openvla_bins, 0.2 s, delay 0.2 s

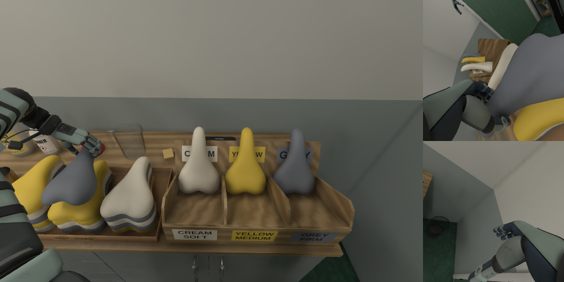R 533 80 225, 1 75 66, 74 -45 50, 81, tips 13 -10 103, 18 89 104, 3 90 105, -11 90 102. L -413 42 634, 2 67 74, -100 0 3, 43, tips 13 -12 104, 18 -68 106, 3 -67 105, -10 -65 102. Base. Head 23 41. Camera 1549, 0 -75 -66

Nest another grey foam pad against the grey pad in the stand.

128 128 128 128 128 128 255 128 128 128 128 128 128 128 128 128 128 128 128 161 116 119 137 128 128 81 128 128 128 128 128 128 128 128 128 128 129 127 128 128 128 128 128
